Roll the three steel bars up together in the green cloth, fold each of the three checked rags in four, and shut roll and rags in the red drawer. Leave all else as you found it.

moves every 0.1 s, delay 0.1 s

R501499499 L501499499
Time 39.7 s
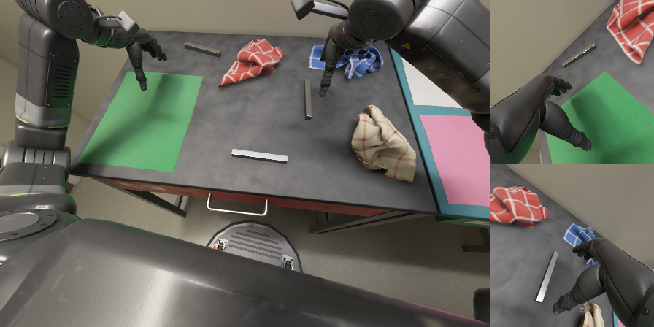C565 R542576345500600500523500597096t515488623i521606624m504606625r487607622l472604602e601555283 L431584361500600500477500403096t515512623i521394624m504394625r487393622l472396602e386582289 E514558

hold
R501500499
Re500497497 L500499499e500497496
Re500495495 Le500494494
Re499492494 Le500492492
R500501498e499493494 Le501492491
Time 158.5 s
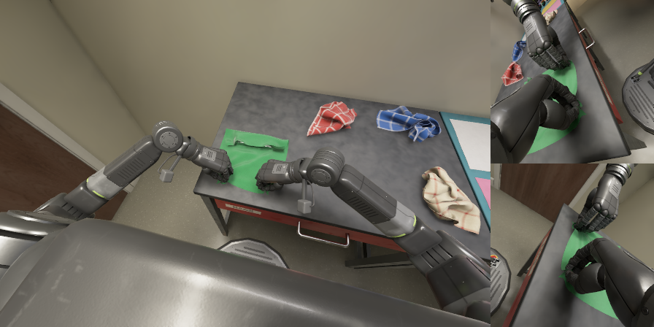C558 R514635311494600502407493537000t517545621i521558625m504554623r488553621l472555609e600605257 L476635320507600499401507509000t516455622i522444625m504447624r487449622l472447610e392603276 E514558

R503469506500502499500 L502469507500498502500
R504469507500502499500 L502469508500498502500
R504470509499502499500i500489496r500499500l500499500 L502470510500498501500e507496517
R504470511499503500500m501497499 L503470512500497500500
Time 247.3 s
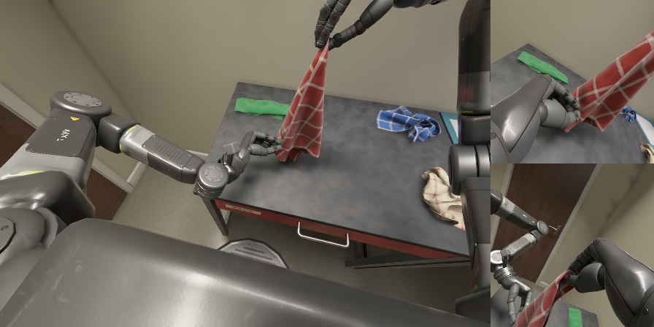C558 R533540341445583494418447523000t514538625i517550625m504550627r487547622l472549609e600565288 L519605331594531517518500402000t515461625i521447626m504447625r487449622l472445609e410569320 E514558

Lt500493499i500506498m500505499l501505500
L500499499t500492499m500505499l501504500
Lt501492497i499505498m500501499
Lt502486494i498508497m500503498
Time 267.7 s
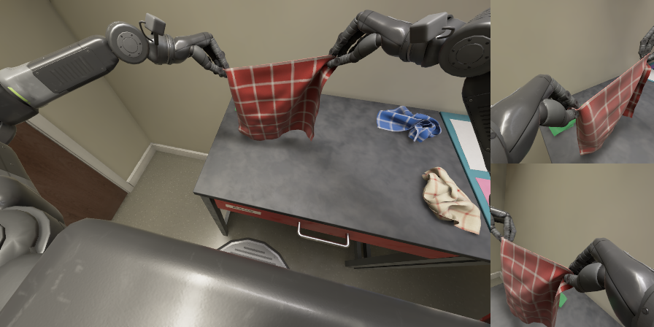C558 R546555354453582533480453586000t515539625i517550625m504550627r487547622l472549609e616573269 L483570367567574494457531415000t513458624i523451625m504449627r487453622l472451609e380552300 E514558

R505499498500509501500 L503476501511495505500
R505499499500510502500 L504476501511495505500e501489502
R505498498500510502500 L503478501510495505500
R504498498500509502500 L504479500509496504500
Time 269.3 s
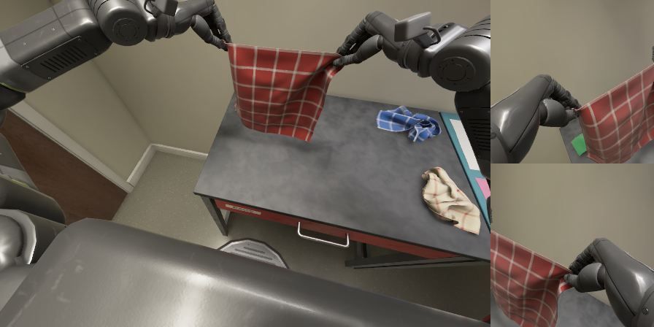C558 R549555355459580543502453588000t515539625i517550625m504550627r487547622l472549609e616574268 L485555370556580520462546420000t513458624i523451625m504449626r487453622l472451609e382546303 E514558

hold
hold
hold
hold
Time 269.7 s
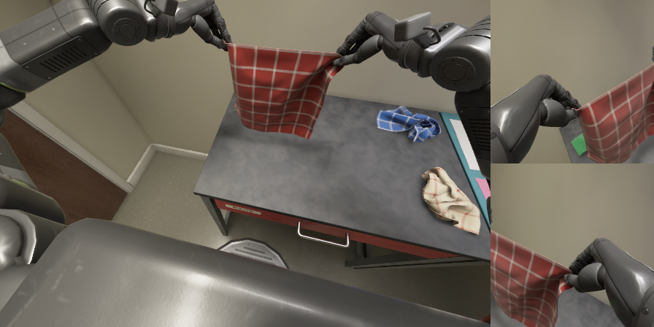C558 R549555355459580543502453588000t515539625i517550625m504550627r487547622l472549609e616574268 L485555370556580520462546420000t513458624i523451625m504449626r487453622l472451609e382546303 E514558

hold
hold
hold
hold
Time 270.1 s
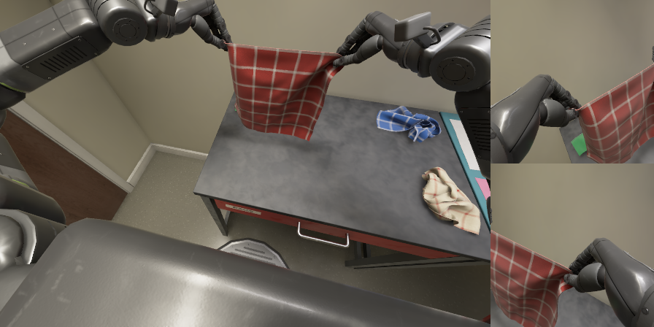C558 R549555355459580543502453588000t515539625i517550625m504550627r487547622l472549609e616574268 L485555370556580520462546420000t513458624i523451625m504449626r487453622l472451609e382546303 E514558

hold
hold
hold
hold
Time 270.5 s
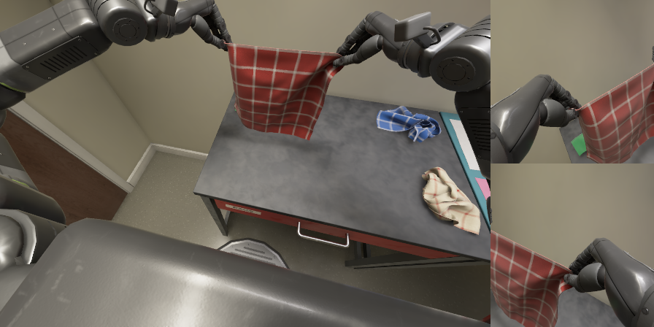C558 R549555355459580543502453588000t515539625i517550625m504550627r487547622l472549609e616574268 L485555370556580520462546420000t513458624i523451625m504449626r487453622l472451609e382546303 E514558

hold
hold
hold
hold
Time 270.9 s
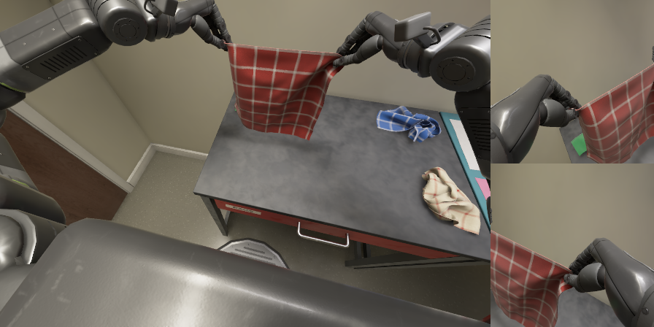C558 R549555355459580543502453588000t515539625i517550625m504550627r487547622l472549609e616574268 L485555370556580520462546420000t513458624i523451625m504449626r487453622l472451609e382546303 E514558

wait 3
R501500501500500501500 L502500501501498501500
R502500504500500502500 L503500503501496502500
R504501508499500503500 L505501506501494504500
R505502510499500503500 L505501509502493505500
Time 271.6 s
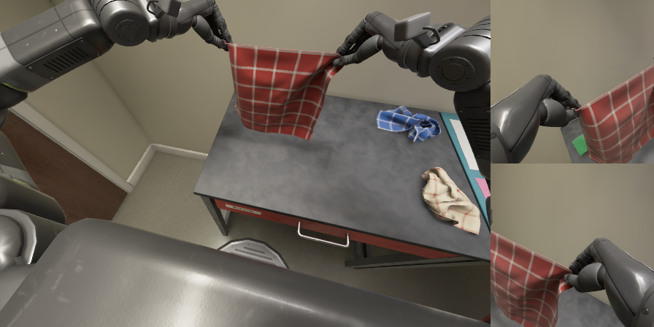C558 R549555355458580543502453588000t515539625i517550625m504550627r487547622l472549609e616574268 L485555371555581522463546420000t513458624i523451625m504449626r487453622l472451609e382546304 E514558

R505502511499499503500 L505501510502493506500
R505503511499499504500 L505501511502492506500
R504502511 L505501510502492506500
R504502511500500504500 L505502510502492506500
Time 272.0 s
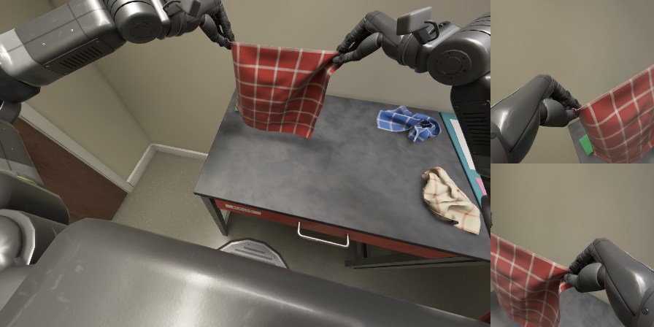C558 R551556360454579541503455589000t515539625i517550625m504550627r487547622l472549609e615575269 L486556375547584528467545417000t513458624i523451625m504449626r487453622l472451609e386546308 E514558

R504501511500500504500 L505502510502492506500
R505502511499500504500 L506501510502492506500
R505502511499500503500 L506501510502492506500
R505502511499500504500 L505501510503492506500
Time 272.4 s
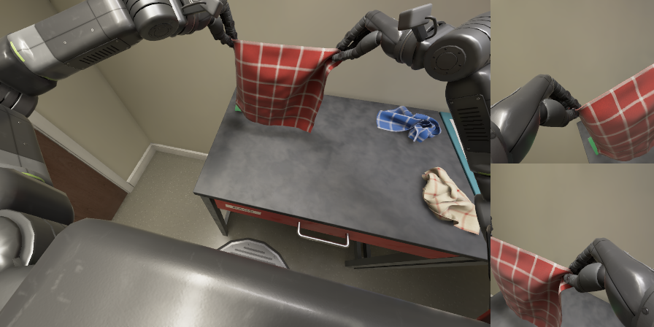C558 R552558364450577541505456590000t515539625i517550625m504550627r487547622l472549609e613576270 L488558380537586534473545415000t513458624i523451625m504450626r487453622l472451609e392545312 E514558

R504502511499499504500 L505502510503492506500e517495512
R505502511499499504500 L505502510502492505500e516493511
R505502511500500503500 L505501511502492505500e519494512
R505502511500500503500 L505502511502492505500
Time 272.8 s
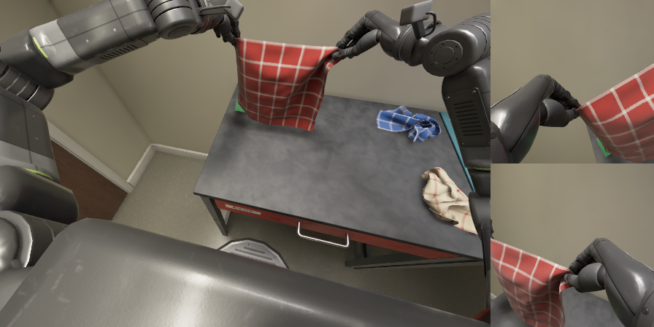C558 R553559369446575539506458590000t515539625i517550625m504550627r487547622l472549609e612577271 L489559384527588540478546414000t513458624i523451625m504450626r487453622l472451609e397543317 E514558

R504502510499500503500 L505501510502492506500
R503501509499500503500 L504502508502493505500
R502500507500500503500 L503500506502495504500
R502500505500500502500 L502500504501496503500
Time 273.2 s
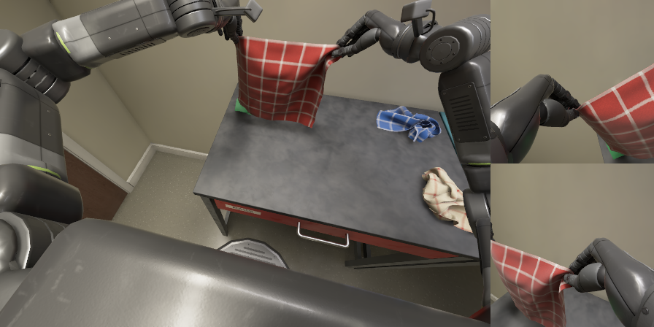C558 R555560373443573538508459591000t515539625i517550625m504550627r487547622l472549609e610577273 L490560389517588544484546413000t513458624i523451625m504450626r487453622l472451609e404543321 E514558

L501499502
hold
hold
hold
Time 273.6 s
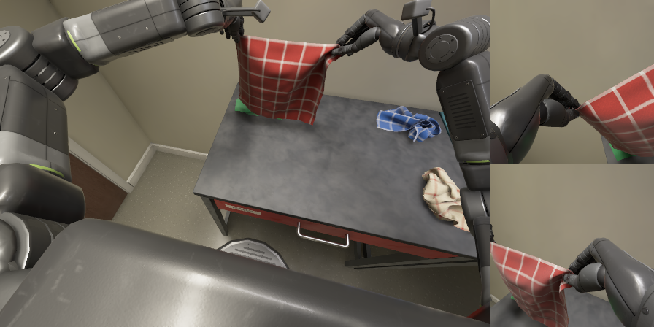C558 R555560375442572538508459591000t515539625i517550625m504550627r487547622l472549609e610577273 L491560390513588545485546413000t513458624i523451625m504450626r487453622l472451609e406542322 E514558

hold
hold
R499499499
hold
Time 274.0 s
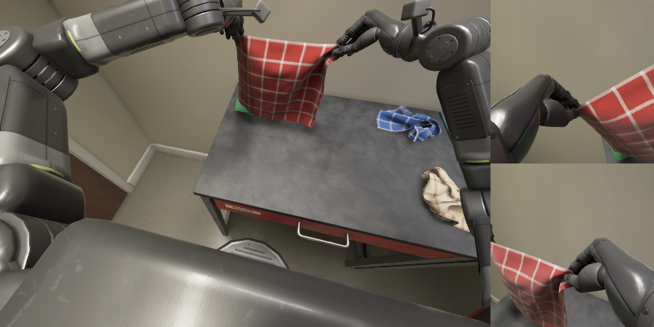C558 R555560375442572538508459591000t515539625i517550625m504550627r487547622l472549609e610577273 L491560390513588545485546413000t513458624i523451625m504450626r487453622l472451609e406542322 E514558

hold
hold
hold
hold
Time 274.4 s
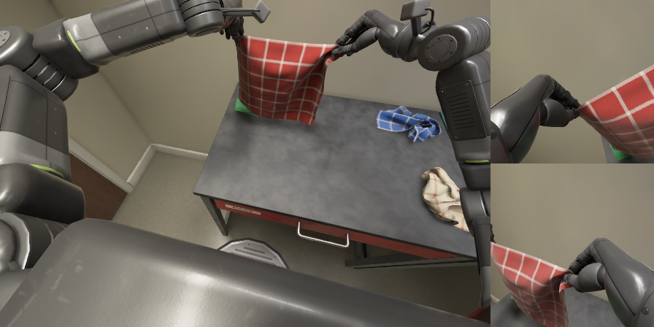C558 R555560375442572538508459591000t515539625i517550625m504550627r487547622l472549609e610577273 L491560390513588545485546413000t513458624i523451625m504450626r487453622l472451609e406542322 E514558

hold
hold
hold
hold
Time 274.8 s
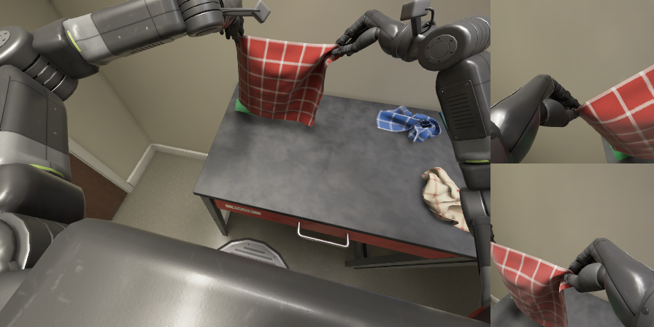C558 R555560375442572538508459591000t515539625i517550625m504550627r487547622l472549609e610577273 L491560390513588545485546413000t513458624i523451625m504450626r487453622l472451609e406542322 E514558

hold
hold
hold
hold
hold
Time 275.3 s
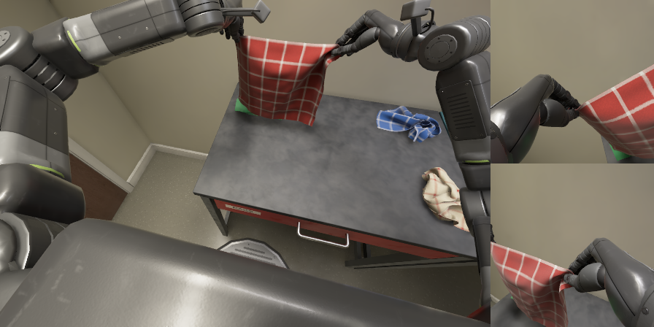C558 R555560375442572538508459591000t515539625i517550625m504550627r487547622l472549609e610577273 L491560390513588545485546413000t513458624i523451625m504450626r487453622l472451609e406542322 E514558

R499499499500501498500 L500499499
R499499500500503496500 L500500499500499501500
R499499500499505493500 L501500500500498502500
R499499500499506490500 L501500501499497502500
R499499499499507489500 L501500501499497502500
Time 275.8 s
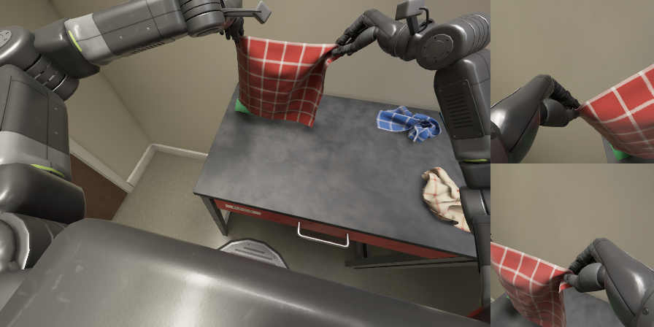C558 R555561375447575539510459591000t515539625i517550625m504550627r487547622l472549609e609576274 L491560390511589545486546412000t513458624i523451625m504450626r487453622l472451609e407542322 E514558

R498499500499507489500 L501500500499498502500
R498500500499507489500 L500500500499498503500
R498499500499507489500 L500500501499498503500
R499500500499507488500 L500501501499497503500
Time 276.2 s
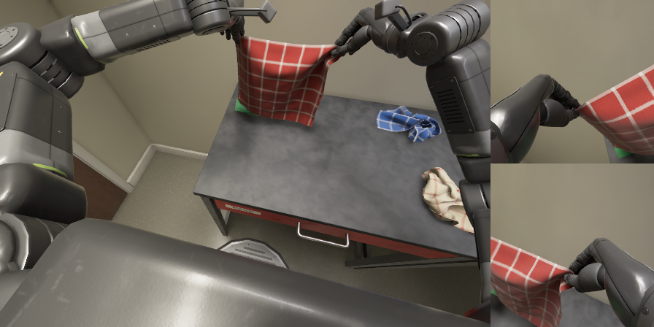C558 R555561376461582542512459590000t515539625i517550625m504550627r487547622l472549609e608573277 L491561391507590544487544411000t513458624i523451625m504450626r487453622l472451609e409541323 E514558

R499500500499507489500e496490509 L501501500499497502500
R498500500499507489500 L501500500499498502500
R498500500499507489500 L501500501499498502500
R498500500499507489500 L501500501499498502500
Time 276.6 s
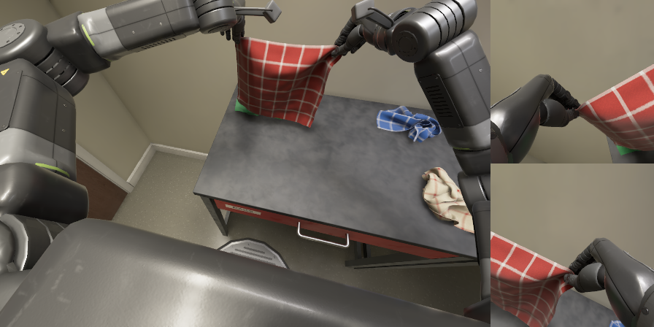C559 R556562376478587544514458590000t515539625i517550625m504549627r487547622l472549609e607570280 L491562391503590542489543410000t513457624i523451625m504450626r487453622l472451609e412541324 E514558

R498500500499507489500 L501500501499497503500
R499500500499507490500 L500500500
R499500500500506491500 L500500500500498502500
R499500500500505492500 L500500500500498502500
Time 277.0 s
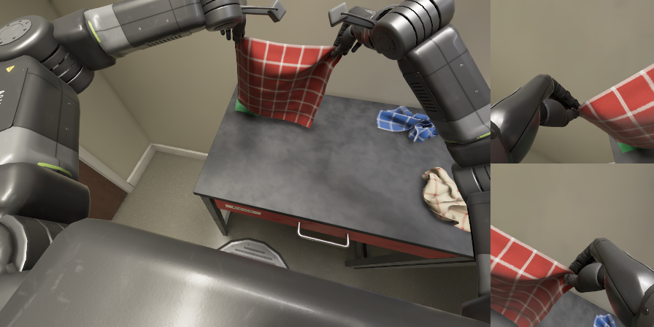C559 R556562377494590544516457589000t515539625i517550625m504549627r487547622l472549609e604567284 L491562392499591541490541409000t513457624i523451625m504450626r487453622l472451609e414540325 E514558

R499500500500503494500
hold
R500499499500501499500
hold
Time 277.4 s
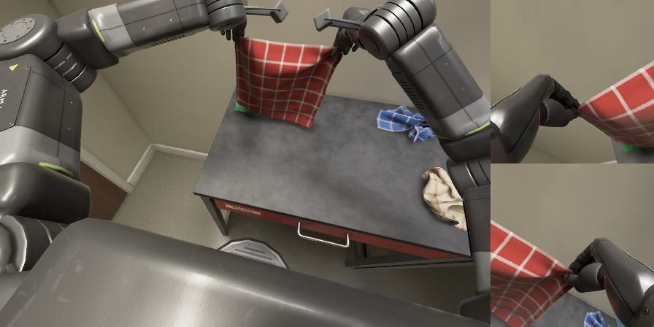C559 R556563377503590544517456588000t515539625i517550625m504549627r487547622l472549609e602566286 L491562392497591541491541409000t513457624i523451625m504450626r487453622l472451609e416540326 E514558

hold
L500499499
hold
hold
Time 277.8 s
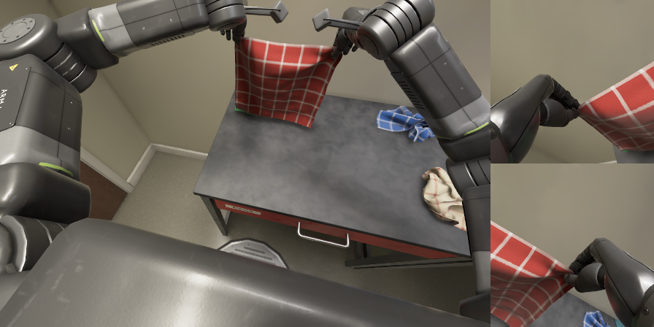C559 R556563377504590544518456588000t515539625i517550625m504549627r487547622l472549609e602566286 L491562392497591541491541409000t513457624i523451625m504450626r487453622l472451609e416540326 E514558

hold
hold
hold
hold
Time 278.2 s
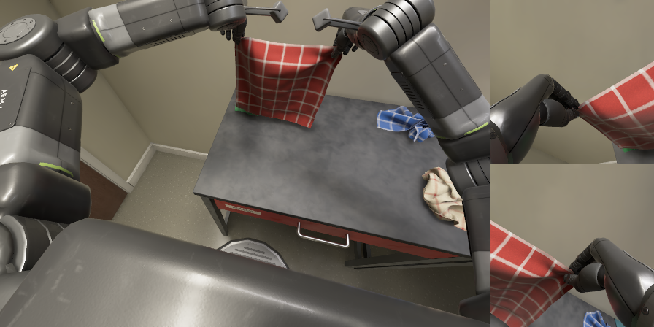C559 R556563377504590544518456588000t515539625i517550625m504549627r487547622l472549609e602566286 L491562392497591541491541409000t513457624i523451625m504450626r487453622l472451609e416540326 E514558

hold
hold
hold
hold
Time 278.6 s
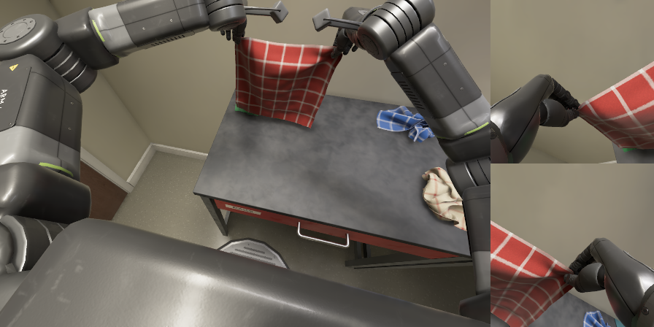C559 R556563377504590544518456588000t515539625i517550625m504549627r487547622l472549609e602566286 L491562392497591541491541409000t513457624i523451625m504450626r487453622l472451609e416540326 E514558

hold
hold
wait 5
R500504497499500500500 L499504497499501499500
R501510495497500500500 L498510495498502499500
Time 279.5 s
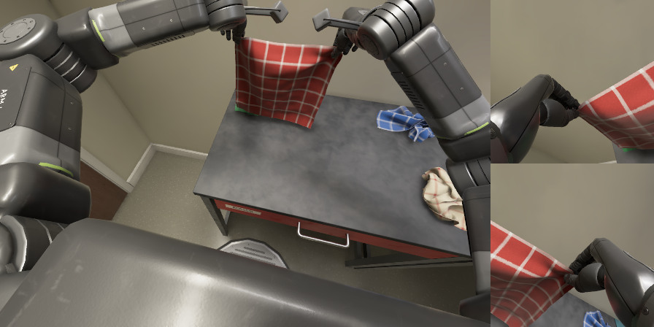C559 R556563377504590544518456588000t515539625i517550625m504549627r487547622l472549609e602566286 L491562392497591541491541409000t513457624i523451625m504450626r487453622l472451609e416540326 E514558

R501518492495500501500 L496518493497503498500
R500521490495500501500 L495521491497503498500
R499523487496500501500 L495523488498503498500e487509495
R498521486497499501500 L495522485498503499500
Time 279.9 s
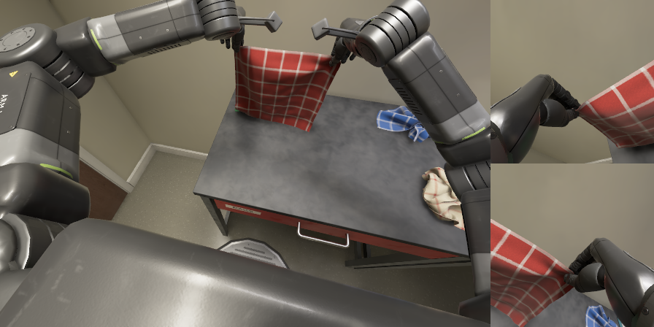C559 R556568375503592539518461590000t515539625i517550625m504549627r487547622l472549609e602569284 L490568390500592538489538408000t513457624i523451625m504450626r487453622l472451609e412543325 E514558

R497521483e507509490 L496521483498502500500
R496520481498499500500 L496520481498502501500
R495520480498499500500 L496519480
R496519480 L495519479499501500500
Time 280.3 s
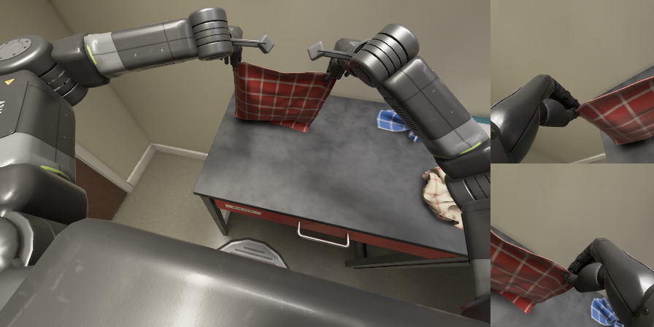C559 R555577369502593537517464592000t515539625i517550625m504549627r487547622l472549609e605572281 L489577385502593536487536408000t513457624i523451625m504450626r487453622l472451609e408546323 E514558

R495519480498499501500 L495519479498501500500
R495519479 L495518480498501500500
R495519479498499500500 L496518480498501500500
R496518480498500500500 L496518480498501500500
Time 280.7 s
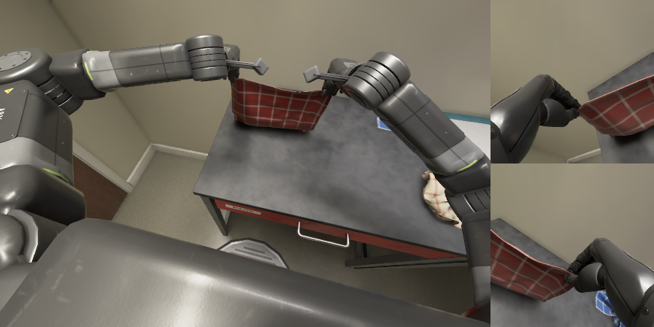C558 R553584362501594534517466593000t515539625i517550625m504549627r487547622l472549609e607577277 L487584377502594534485534407000t513457624i523451625m504450626r487453622l472451609e404549321 E514558

R496518480498500500500 L495519479498501501500
R496519480498500500500 L495519479498501501500
R495519480498499500500 L495519480498501501500e492506495
R495518479 L495518480e492506495
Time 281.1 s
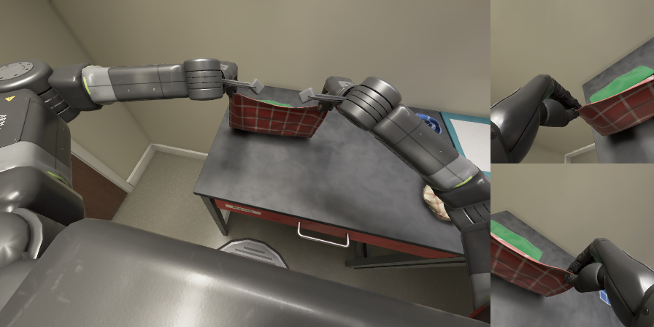C558 R551592354501595532516468593000t515539625i517550625m504549627r487547622l472549609e608581273 L485592370502595532484532407000t513457624i523451625m504450626r487453622l472451609e402553319 E514558

R495518479498499501500 L495518479498501500500e493505495
R496518479498500501500 L495518479498501500500
R496518479 L495517479
R495517479498500500500 L495517479498501501500
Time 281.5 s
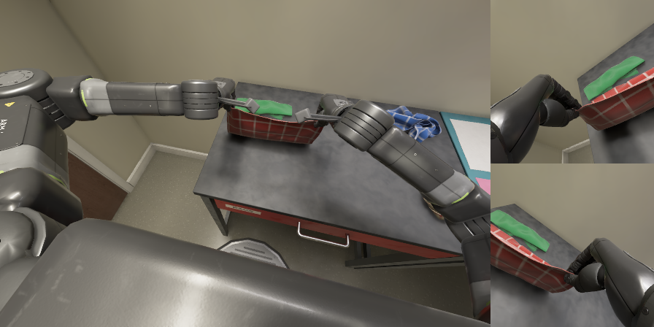C558 R550599347500595530516470594000t515539625i517550625m504549627r487547622l472549609e610585268 L483599363502595530483530406000t513457624i523451625m504450626r487453622l472451609e399555317 E514558

R495517478e504506489 L495517478
R495516478498499500500 L495516478498501501500
R496516478 L495517477498501500500
R495517478498499500500 L495516478
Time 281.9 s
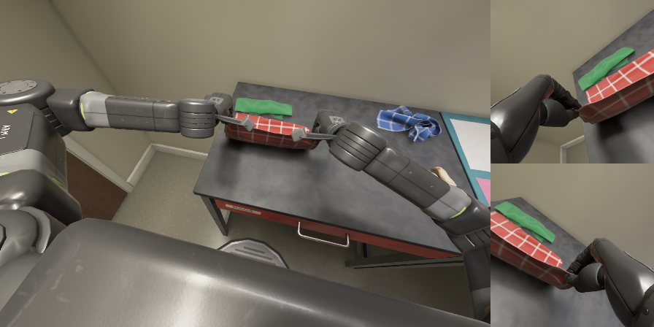C558 R548606339500596528515472595000t515539625i517550625m504549627r487547622l472549609e611588264 L482606355502596528481528406000t513457624i523451625m504450626r487453622l472451609e397559315 E514558

R495516477 L495516478499501500500
R495516477 L495515478499502501500
R495515477499499500500 L495515477e495504496
R495515478498499501500 L494515477499501500500e495505495
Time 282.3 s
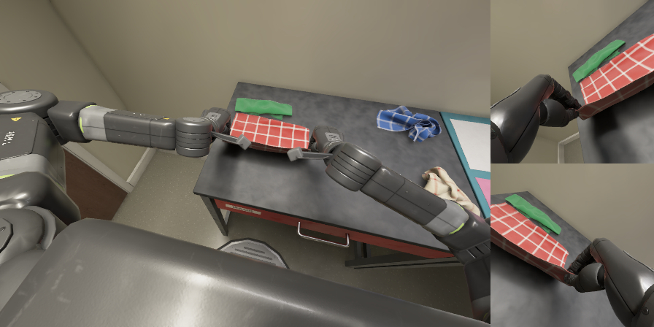C558 R546612331500596527515474595000t515539625i517550625m504549627r487547622l472549609e612591259 L480612347502596526480526406000t513457624i523451625m504450626r487453622l472451609e395562313 E514558

R495514479 L495514478499501500500
R495513480 L495513481498501500500
R496509485 L497509485
R497507488499500500500 L497506489
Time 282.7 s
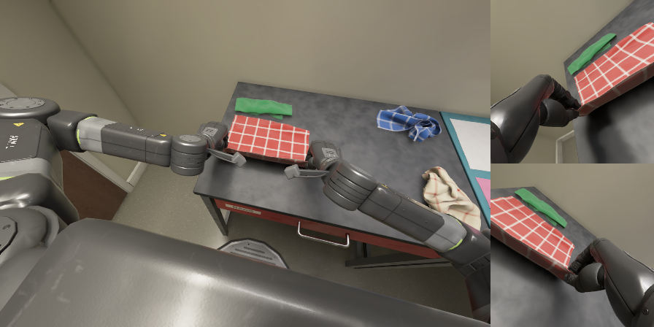C558 R544617323499597525514475596000t515539625i517550625m504549627r487547622l472549609e612594254 L478617339502597525478525406000t513457624i523451625m504450626r487453622l472451609e393564311 E514558

R499504494 L499503493
L500501497
hold
hold
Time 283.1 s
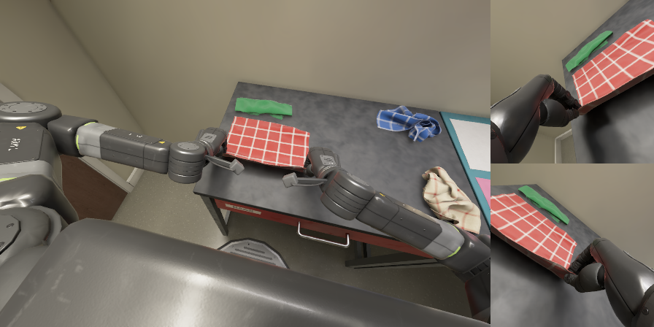C558 R543620320499597524514476596000t515539625i517550625m504549627r487547622l472549609e612595253 L477619336502597524478524406000t513457624i523451625m504450626r487453622l472451609e393566311 E514558

hold
hold
hold
R501499500 L500499501
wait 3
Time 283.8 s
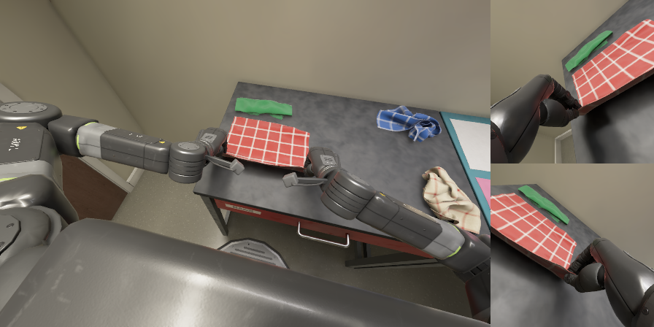C558 R544620320499597524514476596000t515539625i517550625m504549627r487547622l472549609e612595253 L477619336502597524478524405000t513457624i523451625m504450626r487453622l472451609e393566310 E514558

hold
R500500500
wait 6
R500496500499499500500 L500497499499502501500
R500492499498498500500 L500493499497504501500
